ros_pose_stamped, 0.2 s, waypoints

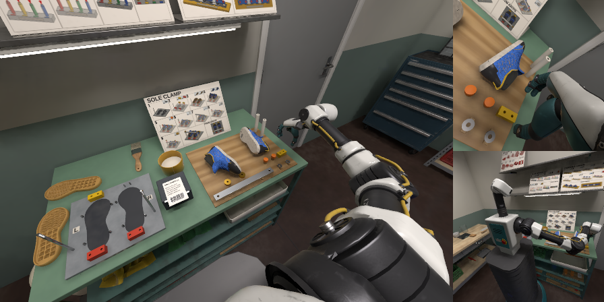R 453 -613 126, 0 0 -100, 100 5 0, 64, tips 15 7 124, 24 86 125, 7 86 125, -10 40 66, -21 39 59. Base. Head -30 45. Camera 64 -48 670, 61 -35 -71, -50 -87 0
pose: {position: {x: 0.4533, y: -0.6132, z: 0.1258}, orientation: {x: 0.691, y: 0.723, z: 0.001, w: 0.001}}
gripper: {position: 0.0640}
thumb: {thumb_x: 0.0153, thumb_y: 0.0072, thumb_z: 0.1244}
index: {index_x: 0.0241, index_y: 0.0860, index_z: 0.1252}
middle: {middle_x: 0.0068, middle_y: 0.0863, middle_z: 0.1255}
ring: {ring_x: -0.0097, ring_y: 0.0400, ring_z: 0.0661}
little: {little_x: -0.0214, little_y: 0.0392, little_z: 0.0594}
base: {forward: 0.0000, left: 0.0000, turn_left: 0.000}
head: {pan: -0.524, tilt: 0.785}

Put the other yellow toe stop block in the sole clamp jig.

pose: {position: {x: 0.4531, y: -0.6176, z: 0.1098}, orientation: {x: 0.686, y: 0.727, z: 0.001, w: 0.001}}
gripper: {position: 0.0389}
thumb: {thumb_x: 0.0154, thumb_y: 0.0202, thumb_z: 0.1244}
index: {index_x: 0.0240, index_y: 0.0730, index_z: 0.1252}
middle: {middle_x: 0.0066, middle_y: 0.0732, middle_z: 0.1255}
ring: {ring_x: -0.0098, ring_y: 0.0400, ring_z: 0.0657}
little: {little_x: -0.0209, little_y: 0.0395, little_z: 0.0586}
base: {forward: -0.0001, left: -0.0003, turn_left: -0.001}
head: {pan: -0.522, tilt: 0.784}
